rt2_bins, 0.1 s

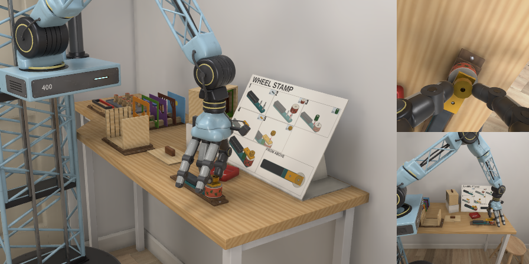R 759 100 76, 0 -1 -100, 20 -98 1, 23, tips 0 -25 175, 30 112 168, 0 22 178, -30 113 166. Base. Camera 1678 -856 609, -68 67 -30, 70 71 0

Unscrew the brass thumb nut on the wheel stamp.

0 128 128 128 128 129 168 241 128 128 128 128 127 129 128 128 128 128 126 129 128 128 128
